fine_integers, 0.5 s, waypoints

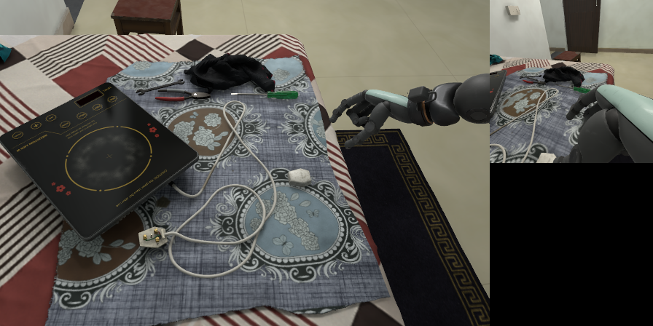R 229 -322 155, 61 11 -79, 9 -99 -7, 36, tips 15 11 125, 24 82 125, 5 43 74, -11 40 66, -27 38 60. Camera 500 118 635, -10 -60 -79, -99 9 6
22910,-32177,15514,-28772,-922,-9877,3609,1473,1137,12470,2365,8175,12543,500,4318,7427,-1129,3999,6628,-2707,3774,5964

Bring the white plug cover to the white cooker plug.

22929,-32106,5800,-28771,-928,-9873,3611,1475,1140,12474,2399,8178,12542,500,4304,7432,-1130,4003,6694,-2703,3752,6004
